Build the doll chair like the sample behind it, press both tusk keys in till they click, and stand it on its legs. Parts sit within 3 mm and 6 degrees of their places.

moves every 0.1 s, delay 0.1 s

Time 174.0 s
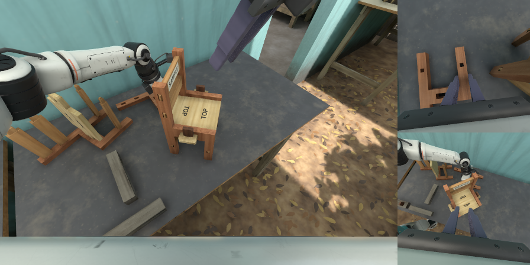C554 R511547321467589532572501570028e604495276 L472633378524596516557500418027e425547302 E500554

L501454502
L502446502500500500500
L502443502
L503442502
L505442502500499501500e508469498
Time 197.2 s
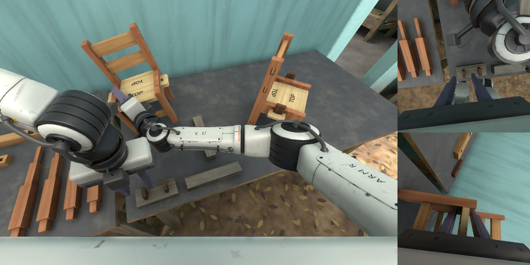C554 R432602360434513574476403495039e548576294 L463613284500600500594500533046e398507284 E500554

L500515498e495522508
L500521499
L500524499501499499500e499522508
R500498499 L501520499e498522506
L500514499e498517504
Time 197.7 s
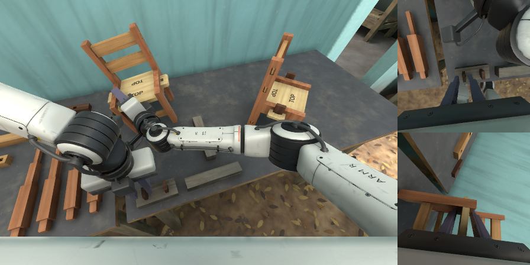C554 R432602360434513574476403495039e548576294 L463623283500600500594500534028e397517287 E500554

L500507500e499509502
hold
hold
L500499499500500500472
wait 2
L500500500
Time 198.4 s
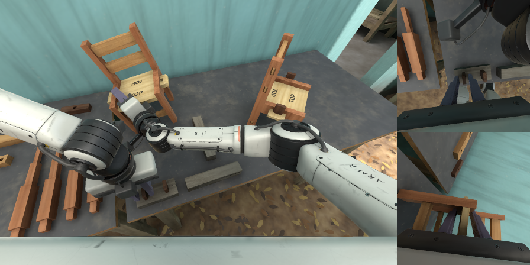C554 R432602360434513574476403495039e548576294 L463626283501600500594499534028e397522289 E500554

hold
hold
hold
hold
L500489500500501501500
L500478501
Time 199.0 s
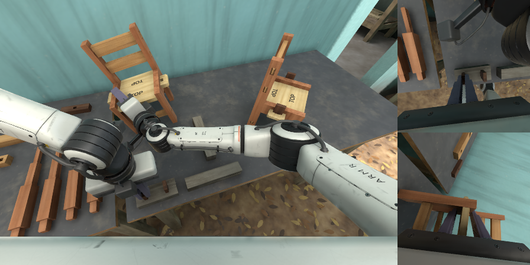C554 R432602360434513574476403495039e548576294 L463625283500600500594500534009e397521288 E500554

L497470507
L490465515499501499500
L482465527499502498500
L474468537499502497500
L469471542500502497500
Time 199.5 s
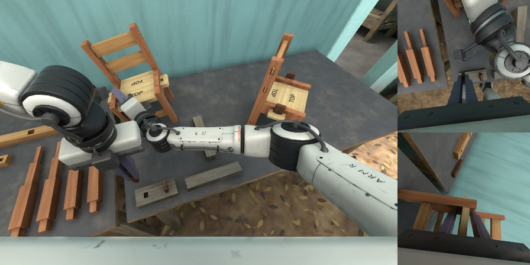C554 R432602360434513574476403495039e548576294 L457607293502600499595498531009e388514279 E500554

L468473544501503496500e481503476
L468475544501503496500e486503482
L468476545501503496500e491502488
L469476546502503495500
L471477548502503495500
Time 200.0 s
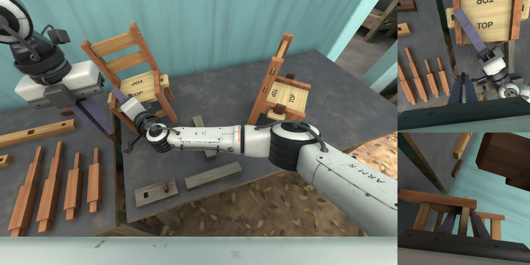C554 R432602360434513574476403495039e548576294 L439593318512599499596489527009e378516266 E500554

L474480550503503496500
L478483553503503496500
L482489554504503496500
L486495553504503496500e521500526
L491500543504502497500
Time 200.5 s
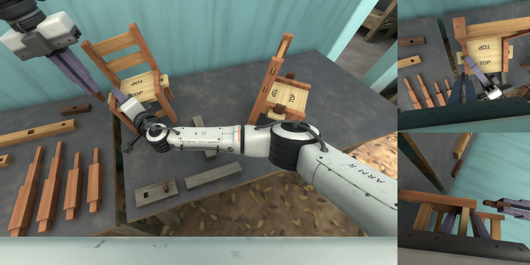C554 R432602360434513574476403495039e548576294 L426584346522598502595479521009e382517273 E500554

L496502530503502499500
L499502516502501500500
L500501505
hold
hold
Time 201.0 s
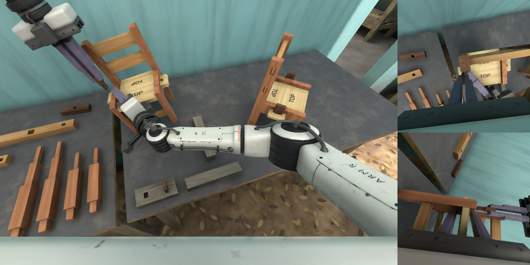C554 R432602360434513574476403495039e548576294 L424584357524597505595476518009e389518281 E500554

L500504499
L500508498501499500500
L500510498
L501510499
L503511500
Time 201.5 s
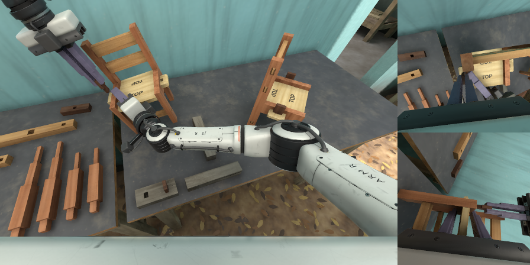C554 R432602360434513574476403495039e548576294 L424588357524597506595476518009e388520281 E500554

L503510500
L503510500
L503510500
L503509500
L502510500
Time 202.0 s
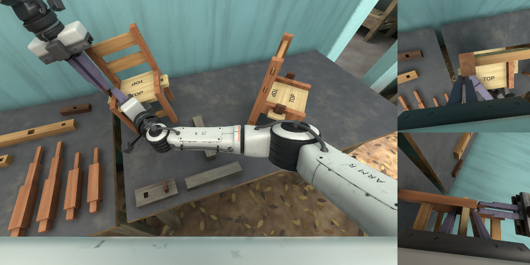C554 R432602360434513574475403495039e548576294 L426593357524597506595475518009e388522281 E500554

hold
L500501500
hold
hold
L500500500500500500512
hold
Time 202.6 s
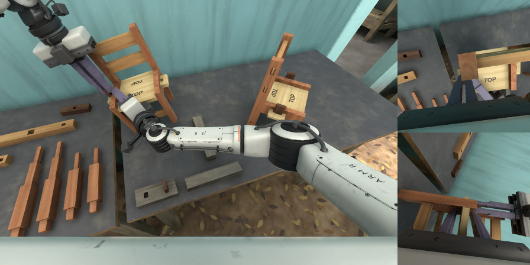C554 R432602360434513574476403495039e548576294 L426596357524597505595475519009e388523282 E500554

hold
hold
hold
hold
L499497499
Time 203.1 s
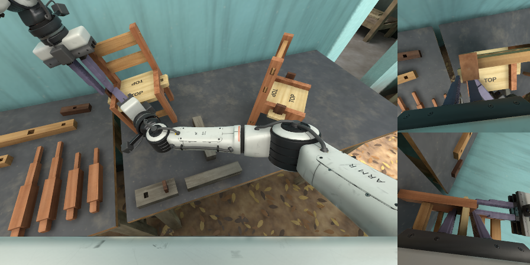C554 R432602360434513574476403495039e548576294 L426596357524597505595475519021e388523282 E500554

L498492499
L497488499
L497488500
L498491500
L500495500
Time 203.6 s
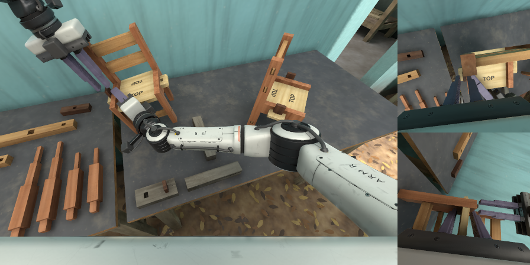C554 R432602360434513574476403495039e548576294 L425591357524597505595475519021e388522281 E500554

hold
hold
L500500499500500500479
hold
hold
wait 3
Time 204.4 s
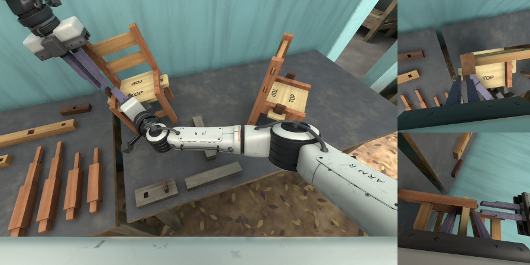C554 R432602360434513574476403495039e548576294 L425591357524597505595475519004e388521281 E500554

L501501500
L502505500
L502508500
L502508500
L502508500
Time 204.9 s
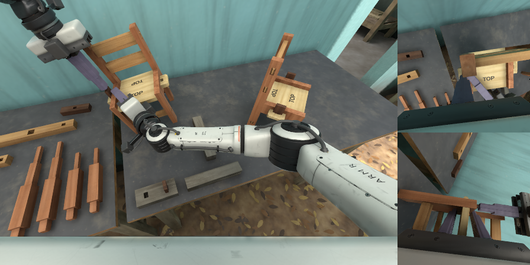C554 R432602360434513574476403495039e548576294 L425593357524597505595475519000e388522281 E500554

L502509500
L503511500
L503514500
L503516500
L503516500
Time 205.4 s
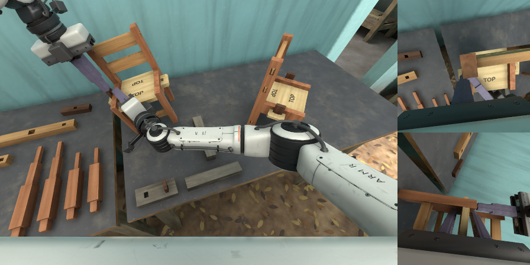C554 R433603361435513575475403495039e548576294 L426594358524597506595475519000e388523283 E500554

hold
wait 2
L502515499
L495512498
L486508496
L476502489500499502500
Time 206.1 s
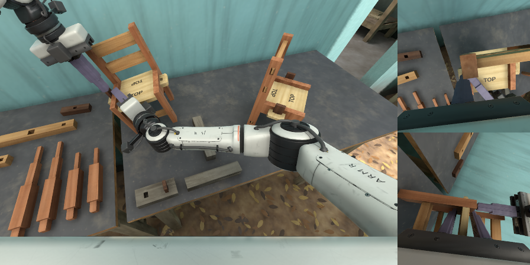C554 R432603360435514574474404495039e548576294 L425594358525597505595474518000e388523282 E500554

L471496479500498504500
R502498499501500500500 L491494465500498506500e481489475
L513500453499497509500
L526507448498496509500
L531510450498496508500
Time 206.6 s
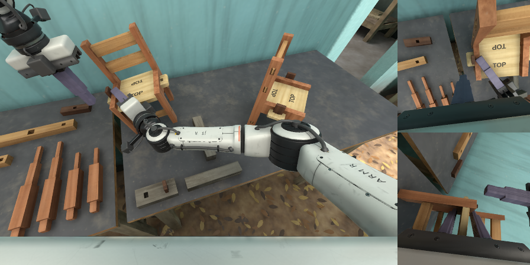C554 R432602360434513574475403495039e548576294 L421595340514599506596485523000e379520270 E500554

L533511452498497508500
R500499500 L535511453499497508500e506490504
L537512454499497508500e511487511
L538512456500497507500e517488518
L538513457500497506500e523488523
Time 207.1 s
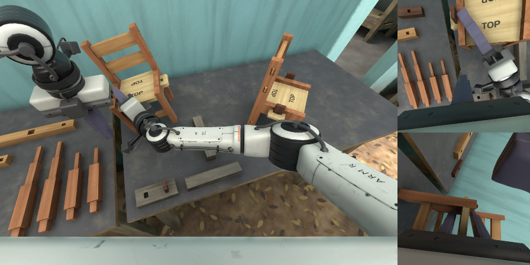C554 R432602360434513574475403495039e548576294 L441601314498600505596500529000e380516269 E500554

L540513458501497505500e532487529
L542513461502498504500e542489534
L544513465504498503500e551490536
L545513473507499501500
L544512480510499498540
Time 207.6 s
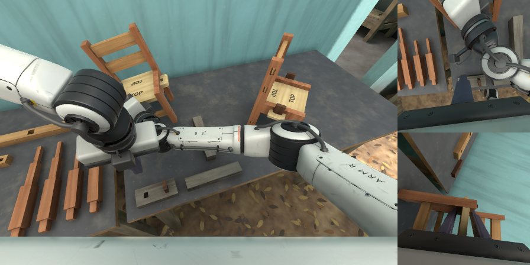C554 R432602360434513574475403495039e548576294 L464608293488599511594507533000e401509286 E500554

L535510486509499497540
L523506491507500497540
L512503495504500498540
L504501498501500499540
L500500500500500499525
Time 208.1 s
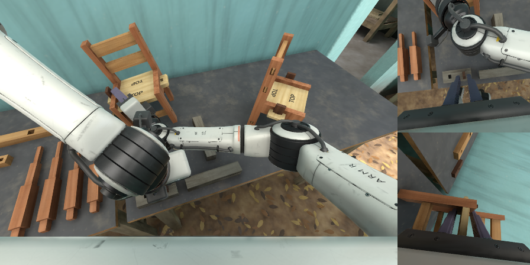C554 R432602360434513574475403495039e548576294 L477612287491597524594500534032e423509297 E500554

hold
hold
hold
L500507501500500501482
L499515502e506507505
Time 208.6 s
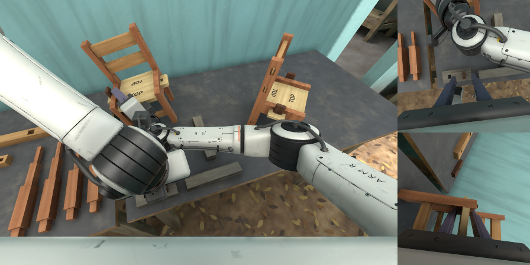C554 R432602360434513574475403495039e548576294 L477613287492597524594499534046e423509297 E500554

L499521502e505512507
L499523502e505515507
L499520501
L499514501
L500506501
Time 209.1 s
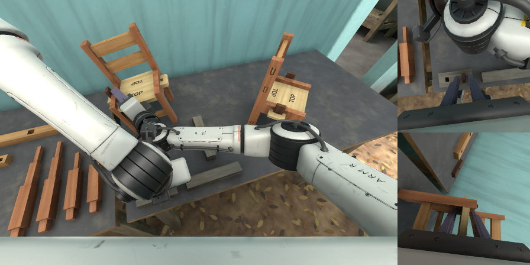C554 R432602360434513574475403495039e548576294 L477624288491597523594500534028e426516300 E500554

hold
L500500499
L500500499499500500472
hold
hold
hold
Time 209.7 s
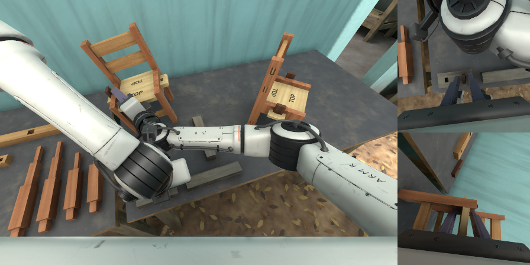C554 R432602360434513574475403495039e548576294 L477625289491597523594500533028e426518300 E500554

hold
hold
hold
hold
L500490500501501500500
L500479500
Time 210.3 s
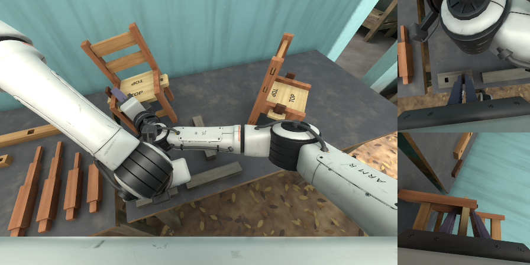C554 R432602360434513574475403495039e548576294 L477625289492597523594500534009e426517300 E500554

L498471500499499502500
L495465500496498504500e490473487
L488457501494498505500
L481451502493497506500
L476450505494498504500
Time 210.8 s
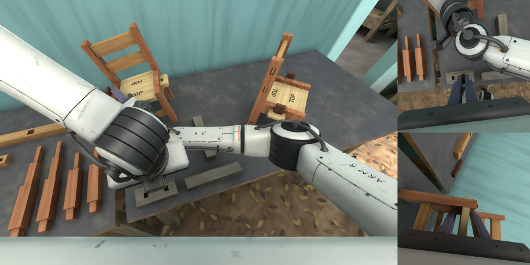C554 R432602360434513574475403495039e548576294 L474607289487597518594506535009e419505293 E500554

L475451512497500501500
L478453521500501498500
L482455530502502496500
L490460540504502496500
L497466546504503495500e490499491
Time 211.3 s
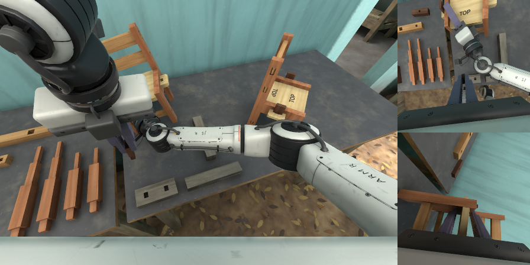C554 R432602360434513574475403495039e548576294 L462580298488598514594506534009e397499278 E500554

L503473551504504494500e497500498
L506480554505504493500
L507489557505504493500
L507498559505504494500
L506505559505504493500
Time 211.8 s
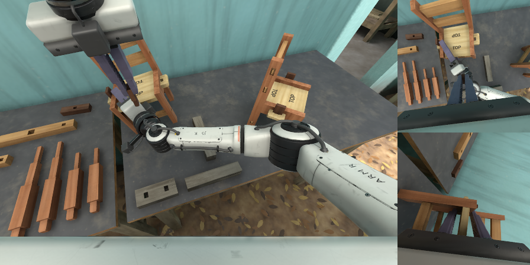C554 R432602360434513574475403495039e548576294 L463567327501598521596493528009e396502278 E500554

L505509558505503493500
L504513555505503493500e510515515
L504514550505503494500
L504512538504503496500
L503510526503502497500
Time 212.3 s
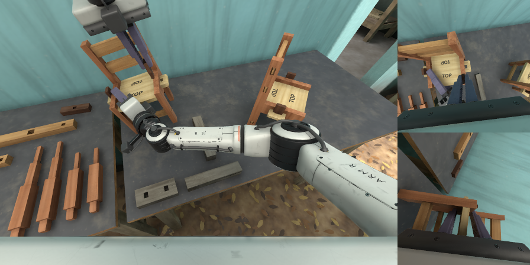C554 R432602360434513574475403495039e548576294 L465571355514595526596480521009e401510287 E500554

L502506513
hold
L501500499501500500500
hold
hold
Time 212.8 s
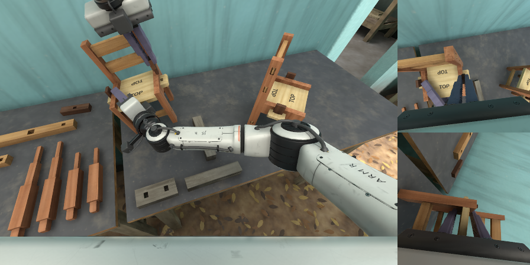C554 R432602360434513574475403495039e548576294 L466575365518594529595476518009e403513290 E500554

L503504500
L506509500500499500500
L505512500
L503512500
L502513500
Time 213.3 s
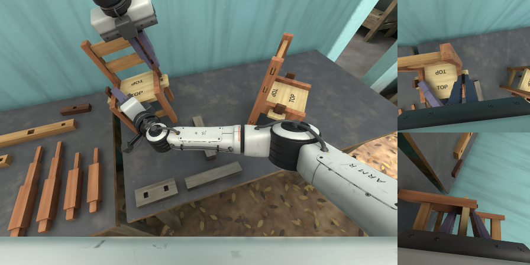C554 R432602360434513574475403495039e548576294 L467578365518594530595476519009e404514291 E500554

L502513500
L502513500
L503512500
L502506500
hold
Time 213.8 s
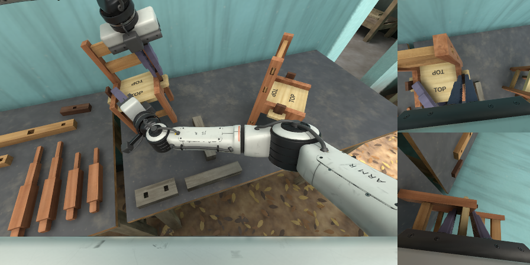C554 R432602360434513574475403495039e548576294 L469585366518594530595476519009e404518292 E500554

hold
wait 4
L501499500500500500512
hold
hold
hold
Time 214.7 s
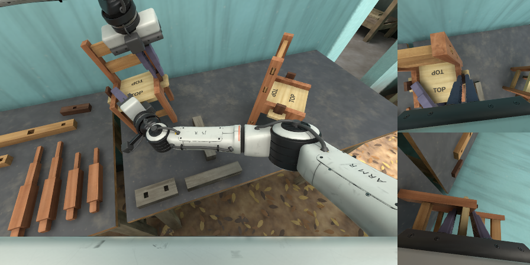C554 R432602360434513574475403495039e548576294 L469586366518594529595476519020e405518292 E500554

L499496499
L497490499
L497486498
L497486498
R502498500501500500500 L500491499500500501479
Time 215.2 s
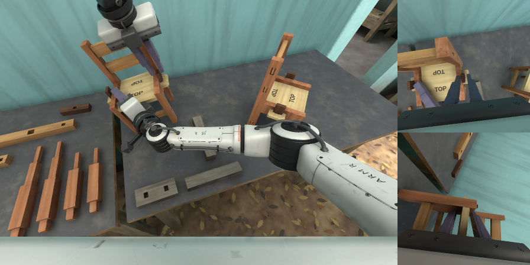C554 R432602360434513574475403495039e548576294 L468582366518594530595476519021e404516292 E500554

R504497501501500502500 L505498501501500504500
R507497501501500504500 L510503502502499506500
R509496501500500506500 L513506502502499507500
R509495501499500507500 L515507503502500509500
R510495502499500507500 L516507503503500510500
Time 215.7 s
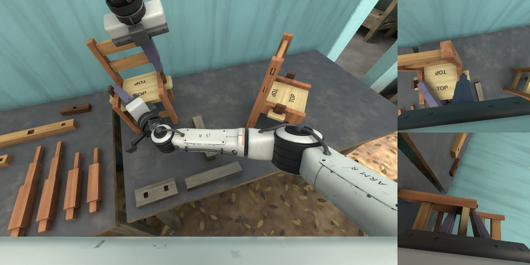C554 R435602360433509574483402496039e551579292 L471581366510594532597483519000e410514294 E500554

R511494502500500508500 L516507503503499510500
R511493502500500508500 L517507503503499510500
R511492501499500508500 L517507503503500511500
R512492502499500509500 L517506503503500511500
R512492502500500509500 L516505503503500510500
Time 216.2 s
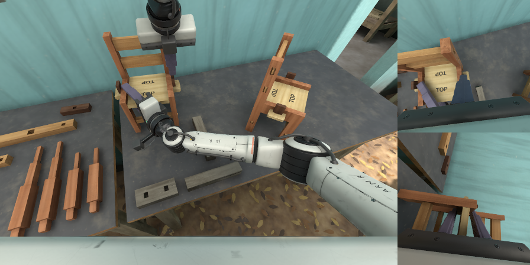C554 R441599362433500574500400500039e557584289 L481586368491593536598502520000e428512299 E500554

R512491503500500508500 L515505502503501510500
R511490502500500507500 L514504502503501510500
R510491501500500506500 L513504502503501509500
R510492502500500506500e507501499 L512503502502501508500
R508492502500500505500e506500500 L510502502502501506500
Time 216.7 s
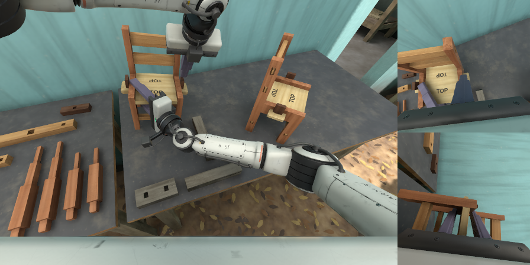C554 R447595363433491574517402503039e561589286 L489588370474587541596520519000e446514300 E500554

R506494501500500503500e504500499 L506504501502500504500
Re502500500 L501507500501500502500
L498509501
L497510501
L497510500
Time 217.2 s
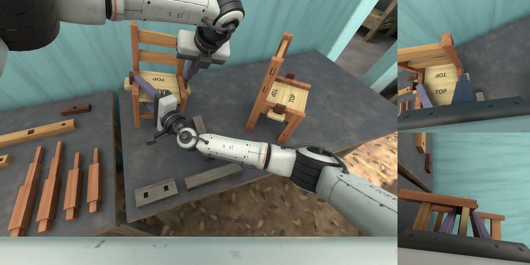C554 R450593364434488574524403505039e563589286 L491591371468585543595526519000e452517301 E500554

L496512500
L495514500e500503501
hold
hold
hold
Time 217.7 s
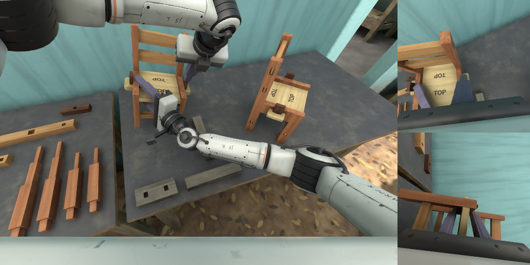C554 R450593364434487574525403505039e563589286 L491593372469584544595525519000e452517301 E500554

hold
L496512499
L499509495
L502504490
L507498483
R499499500 L512491478
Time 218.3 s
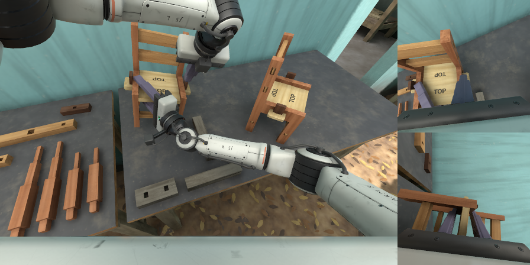C554 R450593364435487575524403504039e563589286 L492593369468584544595526519000e452516300 E500554

R497501499501499497500 L514480479499500499500
R493504498502500494500 L514477479499501498540
R489507498503500492500 L511481483500501499540
R487508498503500490500 L508487488500500499540
R487509497502500490500 L504494494499500500540
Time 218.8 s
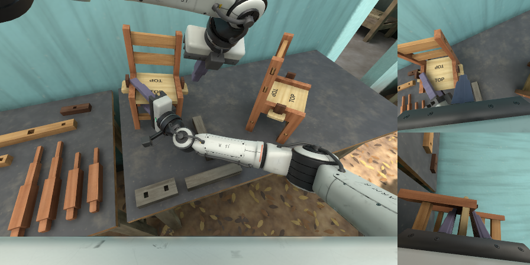C554 R446596363433492574514401503039e561588287 L498583358470585544595524518000e452509298 E500554

R488510497503500490500 L501498499499500500540
R490509497503500491500 L500500500500500500533
R493506498502500493500
R496503499502500495500
R497501499502500497500
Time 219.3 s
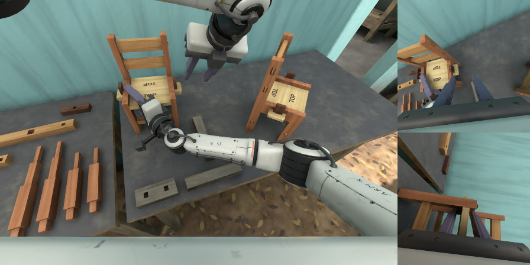C554 R441601362433501574499400501039e556586288 L499582358470585543595524518050e453508297 E500554

R498500499
hold
hold
R500500500500500499515
hold
hold
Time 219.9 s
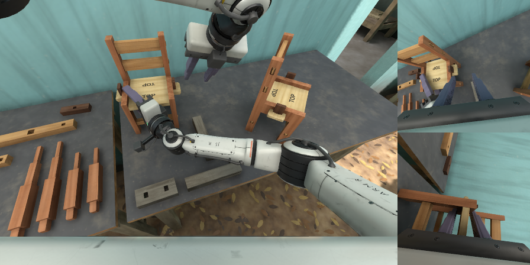C554 R440602362433501574498400500039e555586288 L499582358470585543595524518050e453508297 E500554

hold
R502502499500500500500
R507501493
R513501486e517501500
R519501478
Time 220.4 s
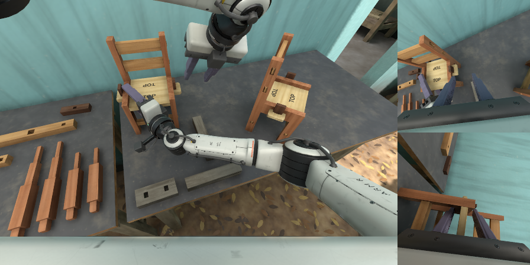C554 R441601360433501574498400500054e557586289 L499583358470585543595524518050e453508297 E500554

R526500472
R532501465
R536500460
R534499458e538504486
R528498459499500500500
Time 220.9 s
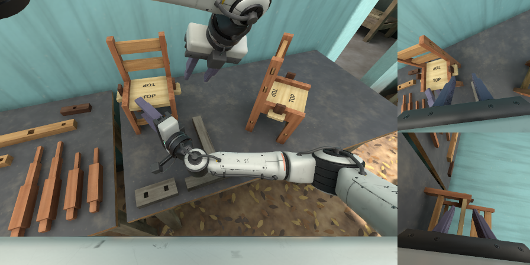C554 R457602343433502574498400500054e576589284 L499583358470585543595524518050e453508297 E500554

R518498468
R510499478
R505499489
hold
hold
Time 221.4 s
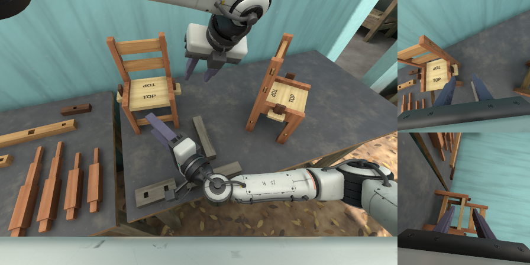C554 R466601328433503574497400501054e586591279 L499583358470585543595524518050e453508298 E500554

R499500500499499500500
hold
hold
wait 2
R500501500
hold
